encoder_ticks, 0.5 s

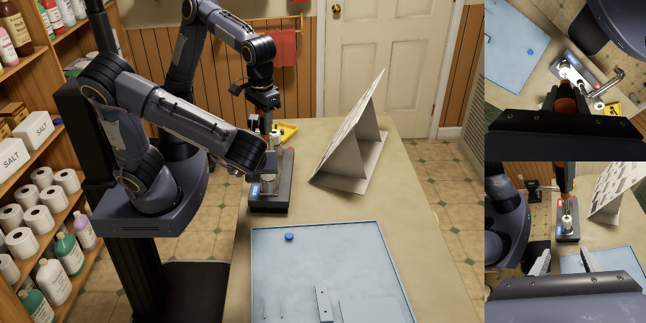R joints 19 10 -3 99 24 82 62, 390 -247 280, 0 71 -71, 100 0 0, 58. L joints -39 34 8 81 -18 81 88, 400 -56 294, 0 0 -100, -59 81 1, 29. Torso joints 575. Base. Camera 489 -1052 867, -14 81 -57, 99 10 -10
2268,2160,2019,3175,2316,2977,2755,58,1602,2436,2134,2971,1840,2966,3046,29,575,0,0,2048

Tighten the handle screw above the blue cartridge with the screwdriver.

2268,2161,2019,3174,2316,2977,2756,58,1545,2434,2040,2985,1887,2936,3437,0,575,0,0,2048
